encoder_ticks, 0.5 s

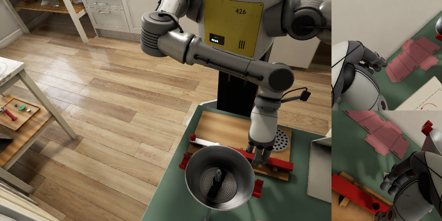R joints 105 2 -82 82 -117 79 -86, 472 276 66, 0 0 -100, 98 21 0, 38, tips 14 23 134, 26 78 136, 7 78 135, -10 43 71. L joints 7 90 39 122 94 -98 34, 448 504 338, 0 0 -100, -100 0 0, 104, tips 9 10 133, 25 -112 135, 6 -113 135, -11 -113 131. Torso joints 597. Base. Camera 860 300 676, -47 -46 -75, -57 81 -14
3246,2070,1118,2982,722,2951,1074,38,14,23,134,26,78,136,7,78,135,-10,43,71,2129,3073,2496,3440,3117,929,2439,104,9,10,133,25,-112,135,6,-113,135,-11,-113,131,597,0,0,2048

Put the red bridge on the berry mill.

3223,2054,1091,2975,697,2930,1086,34,15,25,134,26,76,136,6,76,135,-10,43,72,2129,3073,2497,3441,3117,929,2439,104,9,10,133,25,-112,135,6,-113,135,-11,-113,131,597,0,0,2048
